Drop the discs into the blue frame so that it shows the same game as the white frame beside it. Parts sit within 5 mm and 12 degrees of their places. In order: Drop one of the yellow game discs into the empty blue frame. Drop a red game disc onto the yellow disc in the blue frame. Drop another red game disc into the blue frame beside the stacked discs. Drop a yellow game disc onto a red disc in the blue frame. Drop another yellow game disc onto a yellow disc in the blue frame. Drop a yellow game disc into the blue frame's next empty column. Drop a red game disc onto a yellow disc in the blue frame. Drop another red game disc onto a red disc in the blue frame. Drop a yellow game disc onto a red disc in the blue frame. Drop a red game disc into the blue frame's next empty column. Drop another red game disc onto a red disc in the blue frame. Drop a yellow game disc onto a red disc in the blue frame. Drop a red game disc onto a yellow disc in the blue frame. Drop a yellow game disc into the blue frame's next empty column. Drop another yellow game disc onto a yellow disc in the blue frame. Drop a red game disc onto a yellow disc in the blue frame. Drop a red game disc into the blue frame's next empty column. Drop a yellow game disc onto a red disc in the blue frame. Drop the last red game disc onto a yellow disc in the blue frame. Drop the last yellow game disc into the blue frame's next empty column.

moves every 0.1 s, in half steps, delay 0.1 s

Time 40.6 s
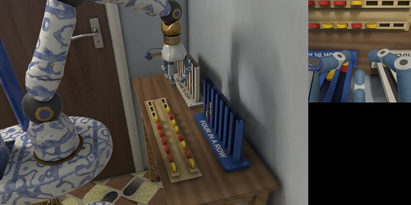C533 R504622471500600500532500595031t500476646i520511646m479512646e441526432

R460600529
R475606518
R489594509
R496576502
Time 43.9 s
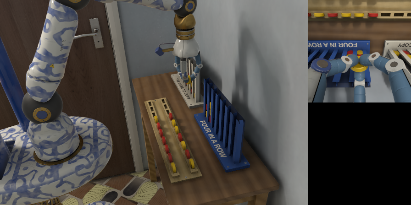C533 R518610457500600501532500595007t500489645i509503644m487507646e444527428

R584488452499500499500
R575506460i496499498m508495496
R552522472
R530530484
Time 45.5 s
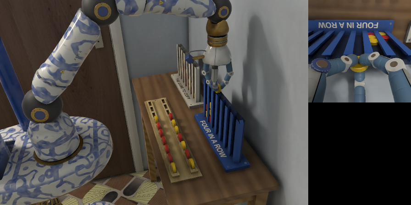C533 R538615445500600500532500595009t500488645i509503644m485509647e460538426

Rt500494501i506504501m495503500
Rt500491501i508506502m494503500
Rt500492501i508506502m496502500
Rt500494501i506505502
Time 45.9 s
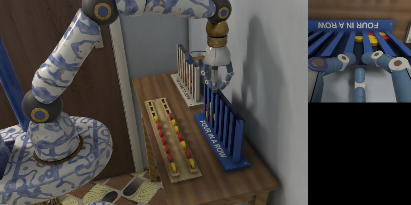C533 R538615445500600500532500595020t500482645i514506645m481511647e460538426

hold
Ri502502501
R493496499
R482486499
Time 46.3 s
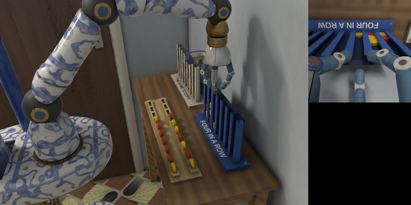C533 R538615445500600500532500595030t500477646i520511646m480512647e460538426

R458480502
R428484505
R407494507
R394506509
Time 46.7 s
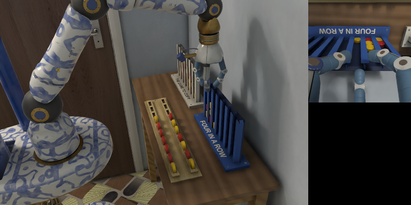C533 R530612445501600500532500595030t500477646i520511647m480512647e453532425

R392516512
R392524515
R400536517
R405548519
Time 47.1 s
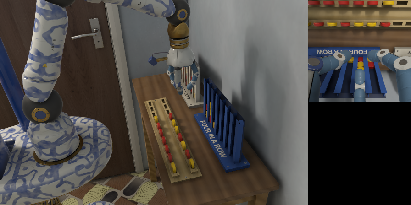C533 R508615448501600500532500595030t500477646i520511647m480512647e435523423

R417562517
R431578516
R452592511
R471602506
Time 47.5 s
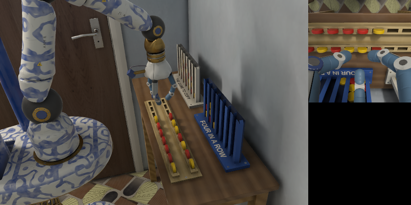C533 R490628452501600500532500595031t500477646i520511647m480512647e428520424

R483596504
R493576502
R499554501
R500540500
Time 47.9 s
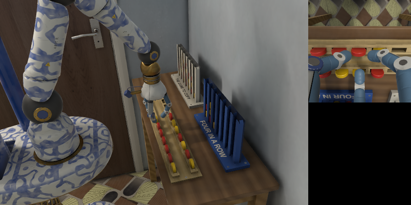C533 R486648452500600499532500595031t500477646i520512647m480512647e438524428

R500526500
hold
R500502500
hold
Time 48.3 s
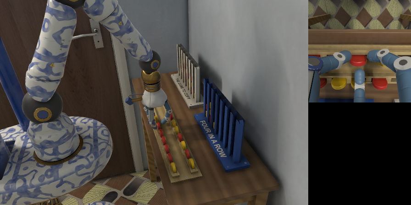C533 R486654453500600500532500595031t500477646i520512647m480512647e442526429

hold
R500506497t500505500i495498500m505497500
R498512496t500510500m509495500
R500514497t500507500i495497500m504497500
R500510500t500505500i495497500m505497500
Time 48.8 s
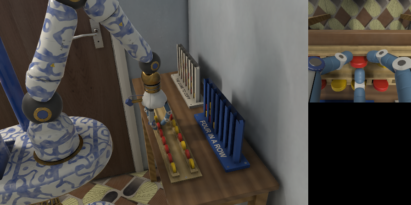C533 R485655452500600500532500595023t500481647i517510647m483510647e443527430

R500506500t500503500i495497500m503498500
Rt500502499i497498498m504498498
Rt500505498i494496496m508496496
Rt500506496i493496495m510495494
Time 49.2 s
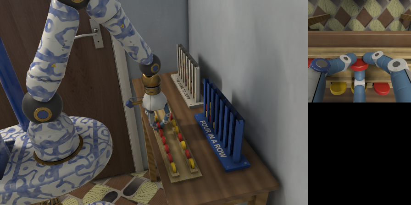C533 R485656452500600500532500595013t500486647i513507647m486508647e444527430

R500498500t500506497m509494495
R500484500i495500499
R501466499i497502500
R507440498m508493496
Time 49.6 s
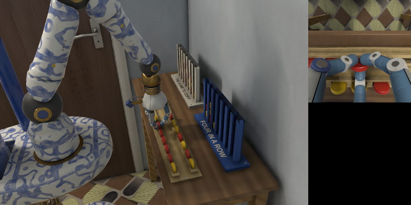C533 R486655452500600500532500595008t500489645i510504644m488508646e443527430

R514416497i497503499m508492495
R527404494
R538402491
R550404489
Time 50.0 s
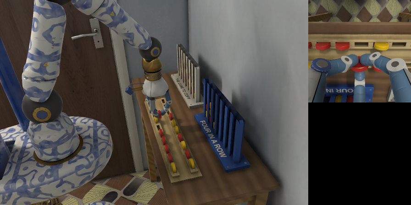C533 R488640451501600500532500595008t500489645i510504644m487508646e434522425

R559408486i497504500
R567414485
R574424484
R583432483
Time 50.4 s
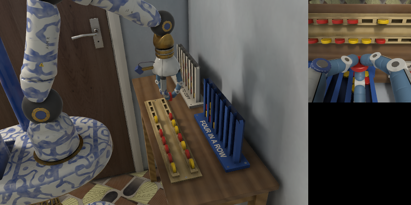C533 R500620449500600500532500595008t500489645i510505644m487508646e432521423

R590442484m509491494
R600456488500502500500
R604472492
R600492494
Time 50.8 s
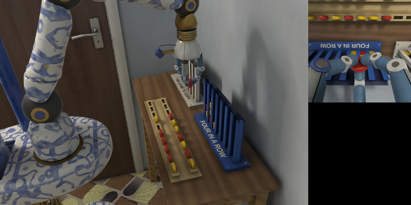C533 R518608446500600500532500595008t500489645i510505644m487507646e443526423

R589508494i496498498m510495495
R565522497
R540532498
R517534499
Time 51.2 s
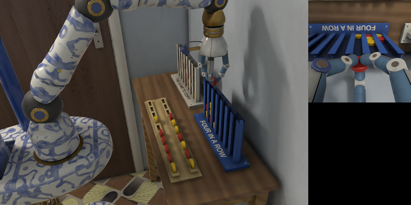C533 R536608444499600500532500595008t500489645i510504644m488508646e458536425

R506528500i496501499m508493495
R503516500
R500506500
Ri496502499
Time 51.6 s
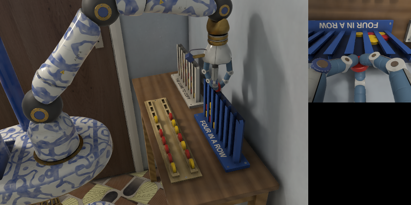C533 R539614444500600500532500595007t500489645i509503644m488508646e461538425

hold
Rt500503499i497502499m506494496
R500504500t500501500i499500500m502498499
R500508500t500499500i501500500m500501500
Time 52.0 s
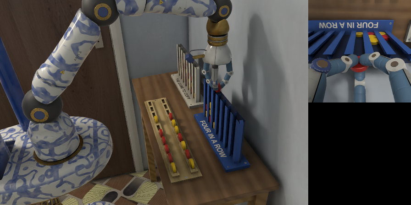C533 R538614444500600500532500595007t500489645i509503644m487508646e460538425

R500508500t500498500i502501500m499501500
R500504500t500498500m499501500
R500502500t500497500i503502500m498501499
Rt500494500i506504501m495502499
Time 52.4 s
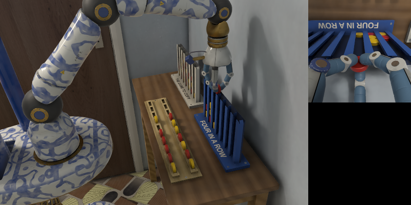C533 R538615444500600500532500595011t500488645i511503644m486509647e461538425

Rt500491501i508506502m494503500
Rt500492501i507506502
Rt500494502i505505502
R499498501t500497501
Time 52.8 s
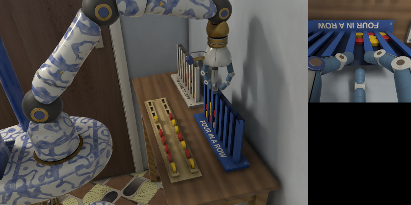C533 R538615444500600500532500595025t500479646i517508645m481512646e461538425

R489488503i502502501
R473480508
R443484521
R417494532
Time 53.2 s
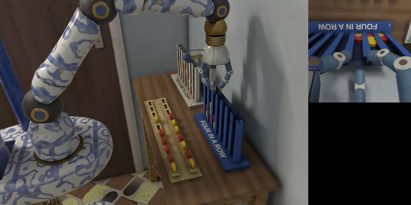C533 R536613445500600500532500595031t500477647i520511646m480512647e458536425

R402508543
R400520550
R406536553
R412550552
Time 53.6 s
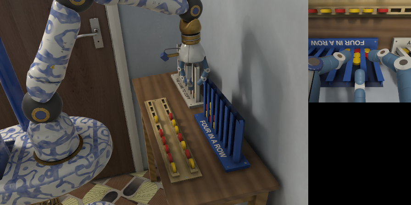C533 R517615454501600500532500595031t500476647i520511647m480512647e444527426

R424570547
R440586540501498501500
R462600527e520516529
R477606517
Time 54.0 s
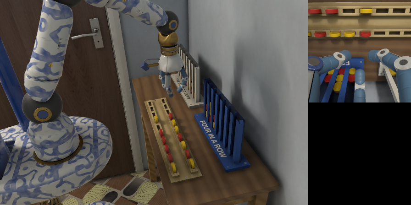C533 R501629464500600500532500595031t500476647i520512647m480512647e440525429

R489594509
R496576502
R500552500
R500536500
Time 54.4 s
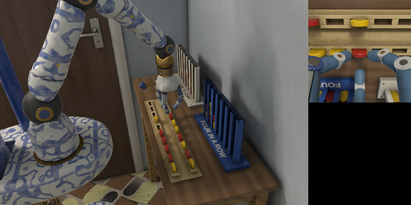C533 R498649466500600500532500595031t500476647i520512647m480512647e447531435

R500518500
R500506500
hold
hold
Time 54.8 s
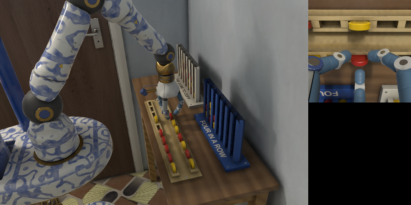C533 R498654466500600500532500595031t500476647i520512647m480512647e450532436

R500506500t500503500i498499500m502498500
R499512501t500508500i493496500m507495500
R499514501t500502499i498499499m502498499
R500512500t500505498i493496497m507496497
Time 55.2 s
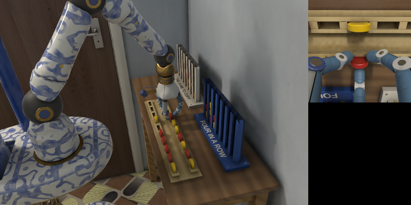C533 R498655466500600500532500595023t500481647i517510647m483510647e450533437

Rt500503500i497499500m503498500
Rt500503501
Rt500502501i499499501m502499501
Rt500499500i500500501m501500500
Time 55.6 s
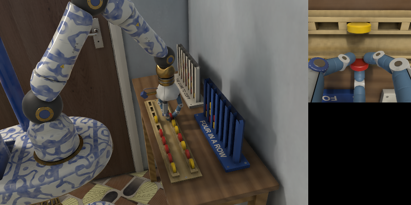C533 R498657466500600500532500595016t500484646i514508646m486508647e451534437

R500496500t500503499i496497498m505498498
R500482500t500507497i491495496m509495496
R501462499m509495495
R507434495
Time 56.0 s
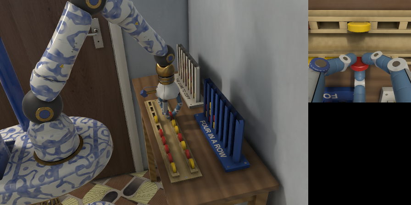C533 R498654466500600500532500595010t500487645i511505645m488507646e451533437

R512410492i495501498m509494495
R523396483
R534396474i496503499
R547398467m508494496
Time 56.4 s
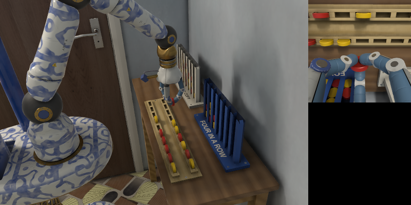C533 R502635464500600500532499595008t500488645i510503644m488507646e443528432

R553404462i495503499
R562412456m508493495
R569418454
R580432454
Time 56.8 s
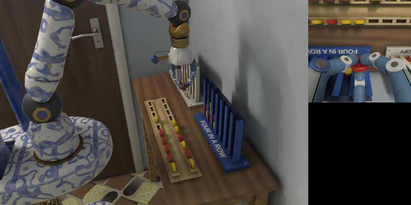C533 R513616456500600501532499595008t500488645i509504644m487507646e441526427

R589448456
R593472460i496504499
R589494467
R564518477499502499500t500503499i496499498m509495496
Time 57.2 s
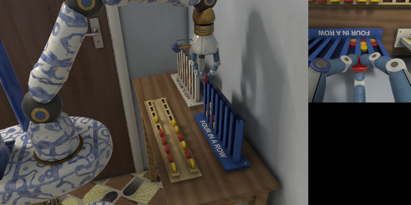C533 R531606447500600501532499595008t500488645i509504644m487507646e451531426

R539532487
R518534492499500499500
R507530495
R501518499i495500498
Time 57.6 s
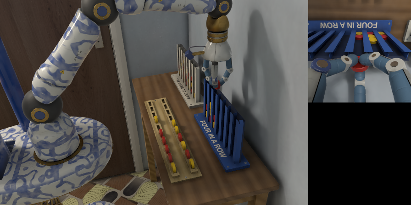C533 R538612444500600500532500595008t500489645i509503644m488508646e460538426

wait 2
Ri495501498
R500502500i496501499m506495497
R500504500t500501500i499500500m502498499
R500508500t500499500i501500500m499500500
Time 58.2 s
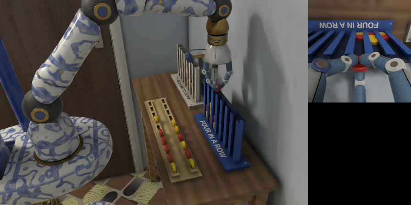C533 R538614444500600500532500595007t500489645i509503644m487508647e460538426

R500508500t500498500i501501500m499501500
Rt500498500i502502500m499501500
R500502500t500497500i503502500m498501499
Rt500494500i506504500m495503499
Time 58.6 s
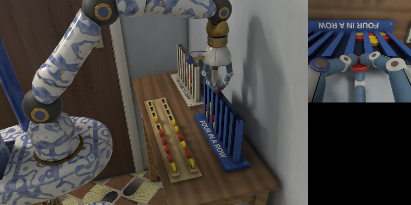C533 R538615444500600500532500595011t500487645i510503644m485509647e461538426

Rt500491501i508506502m494503500
Rt500492501i508506502
Ri505505502
R499498499i503503501
